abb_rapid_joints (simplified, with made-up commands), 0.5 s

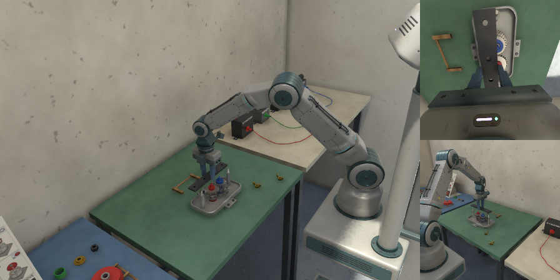R joints -25 39 -11 88 9 54 -78, 604 174 125, 0 0 -100, -100 2 0, 35. Torso joints 559. Base. Camera -165 1069 970, 55 -67 -50, -79 -60 -7
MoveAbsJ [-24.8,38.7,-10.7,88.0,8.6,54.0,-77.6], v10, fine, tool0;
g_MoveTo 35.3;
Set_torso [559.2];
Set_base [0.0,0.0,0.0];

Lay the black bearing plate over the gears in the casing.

MoveAbsJ [-24.4,36.2,-10.5,94.1,8.3,50.4,-78.4], v60, fine, tool0;
g_MoveTo 0.1;
